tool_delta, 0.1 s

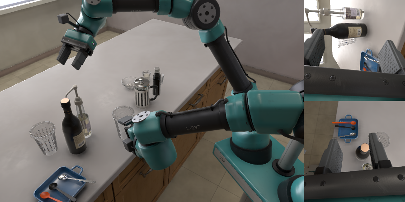R -269 373 690, -37 57 -73, -92 -11 38, 47. L -71 569 557, -49 44 76, 31 90 -32, 94. Camera 783, 0 61 79, 100 -1 0

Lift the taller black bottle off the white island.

R481506530512475489500 L487494535513503454500
